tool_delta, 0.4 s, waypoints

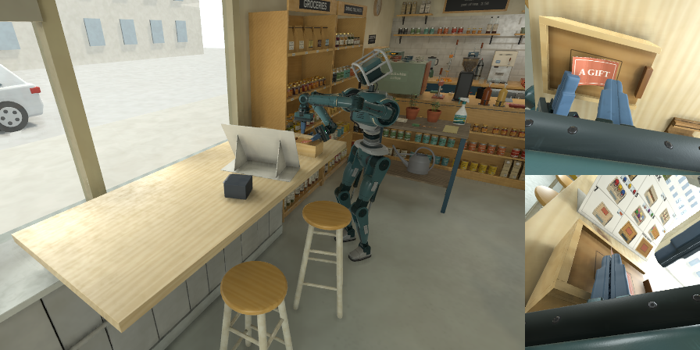R 319 626 1839, -70 14 -70, -45 -85 28, 0. L 252 578 1852, 0 100 0, -85 0 53, 0. Base. Camera 1739, -1 43 90, 100 1 0

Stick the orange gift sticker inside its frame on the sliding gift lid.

R500500500500500500499 L494500558501499501500 B500500500
